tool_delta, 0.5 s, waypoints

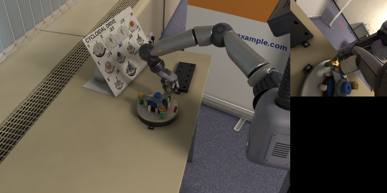R 102 812 1098, -1 100 -1, 96 0 -28, 18, tips 12 24 104, 19 55 106, 4 53 104, -8 34 50. Base. Camera 903, 0 61 79, 100 0 0

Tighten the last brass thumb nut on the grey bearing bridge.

R502500500501501609485t506532485i498481493m500487494r500501498 B500500500
